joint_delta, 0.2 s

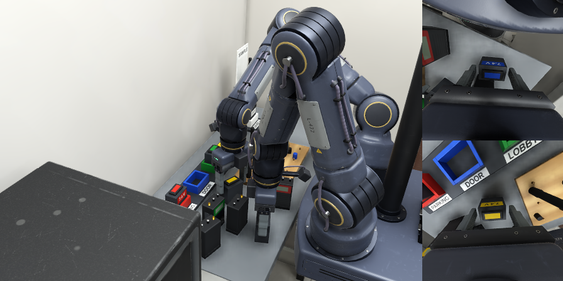R joints -10 57 39 102 -57 61 -74, 379 52 55, -1 0 -100, -42 -91 0, 74. L joints -23 19 -6 145 -40 27 73, 246 152 54, 0 0 -100, -31 95 0, 74. Torso joints 539. Base. Camera 17 915 763, 38 -77 -52, -89 -45 1

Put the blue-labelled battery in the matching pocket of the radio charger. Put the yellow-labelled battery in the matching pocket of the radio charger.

R495506490506487487512500 L491521485504476475524500 B500500500
